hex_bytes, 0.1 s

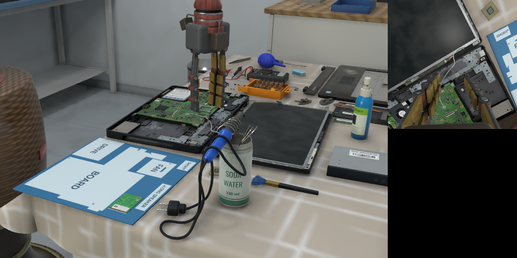R 31 371 1058, -1 100 -1, -77 -2 -64, 52. Base. Camera 457, 0 39 92, 100 -1 0

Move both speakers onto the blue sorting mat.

7946A77FA8048096DB9BF800800800
